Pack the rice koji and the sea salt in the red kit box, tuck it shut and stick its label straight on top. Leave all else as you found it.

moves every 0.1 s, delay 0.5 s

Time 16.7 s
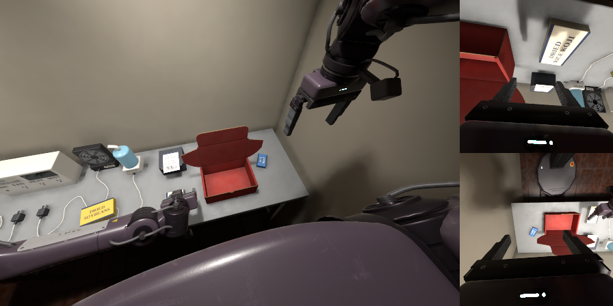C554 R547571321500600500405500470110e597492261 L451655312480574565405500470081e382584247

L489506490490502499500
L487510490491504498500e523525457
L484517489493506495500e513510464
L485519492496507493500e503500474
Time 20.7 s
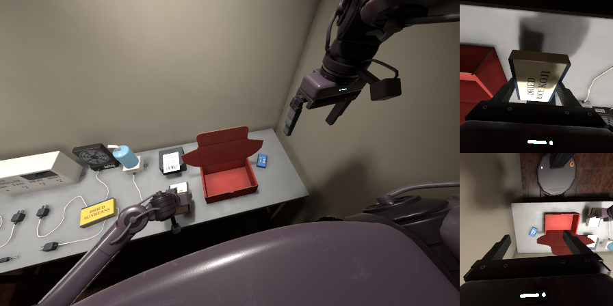C554 R547571321500600500405500470110e597492261 L446666313492588546403503478084e400612216

L544493515
L543495515499500501500
L541496515498501501500
L535499515
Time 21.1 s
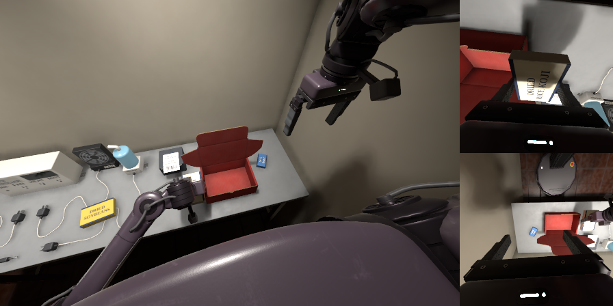C554 R547571321500600500405500470110e597492261 L463654319493587548403505477084e413619225

L528501513499500501500
L519504511
L511505508
L504503504
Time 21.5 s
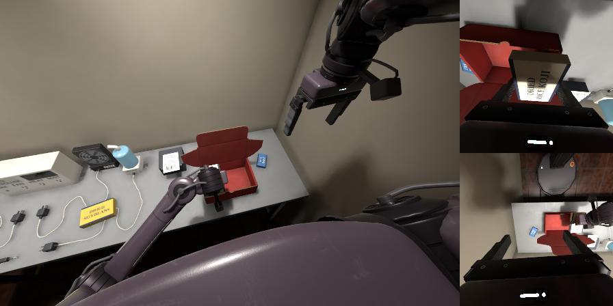C554 R547571320500600500405500470110e597492261 L482651327491588546403502476084e426620241

hold
hold
hold
hold
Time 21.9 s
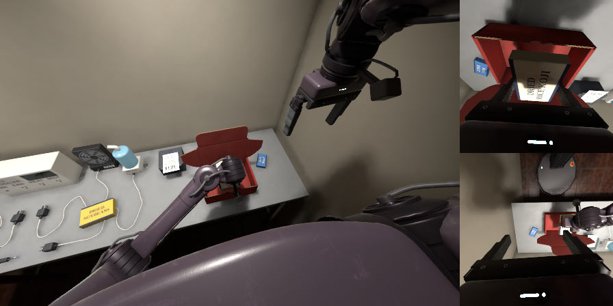C554 R547571320500600500405500470110e596492261 L495652333489589544403500477084e435618251

hold
hold
L498499499
hold
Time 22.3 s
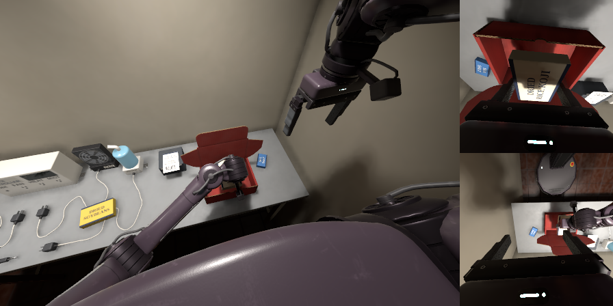C554 R547571320500600500405500470110e597492261 L497653335490589545403500477084e436617253

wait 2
L498508503
L497518508499500500500
L497526508
L498530505500500500500
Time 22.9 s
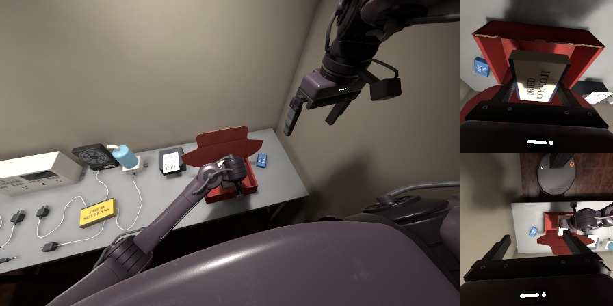C554 R547571320500600500405500470110e597492261 L496653335490589545403500477084e436617253

L498532501
L499532499
L499529498
L500524498e500495507
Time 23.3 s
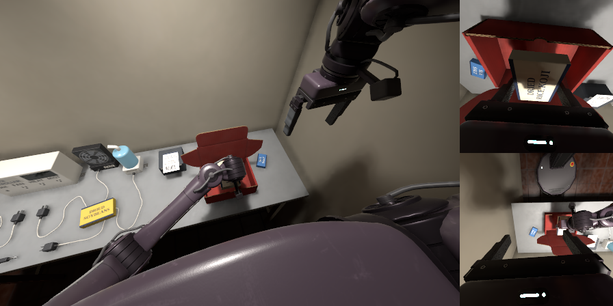C554 R547571320500600500405500470110e597492261 L496659338490589544403500477084e435616254

L500519498
L500514499500500500519
L500507498
hold
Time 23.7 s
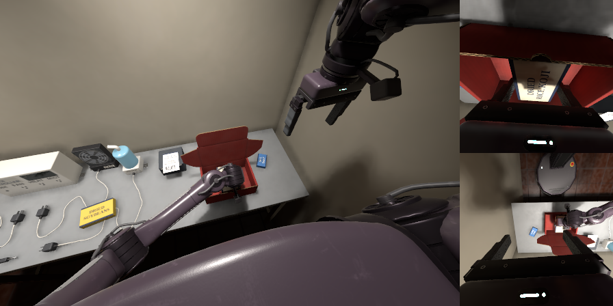C554 R547571320500600500405500470110e597492261 L495674338489589544403500476084e433614257

hold
hold
hold
hold
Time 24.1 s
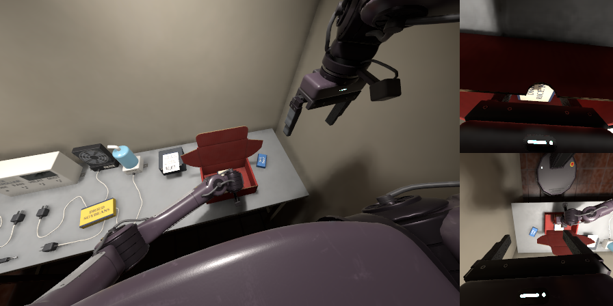C554 R547571320500600499405500470110e597492261 L496682338489589544403500476084e433613259

hold
L498487499502501500500
L496473499503503500500
L491462500505504499500
L486457499507505499500
L479455498508506500500
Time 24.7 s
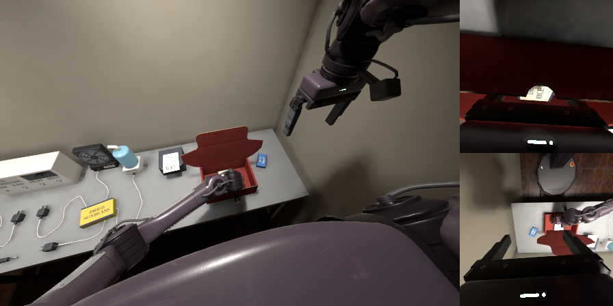C554 R547571320500600500405500470110e597492261 L496682338489589544403500476103e433613259

L473458498509506500494
L466464496509506499500e461491486
L461469494507506499478e460490481
L458475492505506500500e464491475
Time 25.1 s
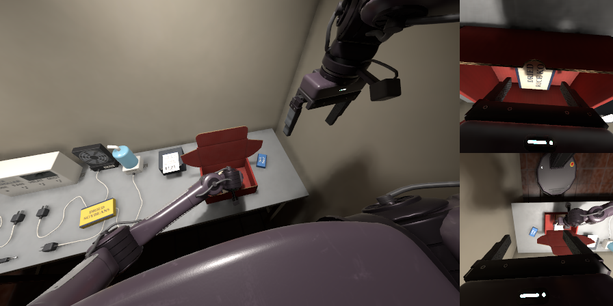C554 R547571320500600499405499470110e597492261 L494672338492587548402501480103e428613257

L455480490504505500461e467491471
L454484488503504501500e471492470
L454485487501503501473e476491471
L455486486499503501500e480490474
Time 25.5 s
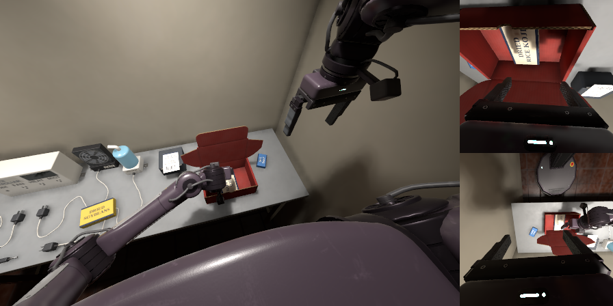C554 R547571320500600499405499470110e597492261 L482653338497580560401504490103e412611252

L456486486499503502496
L461487487499503502500
L467488489498502502500
L476490491499502502500
